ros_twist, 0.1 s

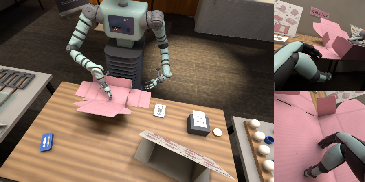R 441 -29 794, 0 0 -100, 71 71 1, 70, tips 12 -1 105, 17 82 106, 4 81 104. L 280 243 793, 19 -90 -39, -96 -8 -28, 47, tips 13 -10 104, 18 -68 105, 3 -70 105. Base. Camera 1068 286 1689, -62 -9 -78, -19 98 4

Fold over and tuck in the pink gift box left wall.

right_twist: {linear: {x: 0.000, y: 0.000, z: 0.000}, angular: {x: 0.00, y: 0.00, z: 0.00}}
right_gripper: {position: 0.072}
right_thumb: {thumb_x: 0.000, thumb_y: 0.000, thumb_z: 0.000}
right_index: {index_x: 0.000, index_y: 0.000, index_z: 0.000}
right_middle: {middle_x: 0.000, middle_y: 0.000, middle_z: 0.000}
left_twist: {linear: {x: 0.043, y: 0.098, z: -0.108}, angular: {x: -0.04, y: -0.05, z: 0.03}}
left_gripper: {position: 0.037}
left_thumb: {thumb_x: 0.006, thumb_y: -0.078, thumb_z: -0.010}
left_index: {index_x: 0.000, index_y: 0.051, index_z: -0.005}
left_middle: {middle_x: 0.000, middle_y: 0.025, middle_z: -0.004}
cmd_vel: {linear: {x: 0.000, y: 0.000}, angular: {z: 0.00}}
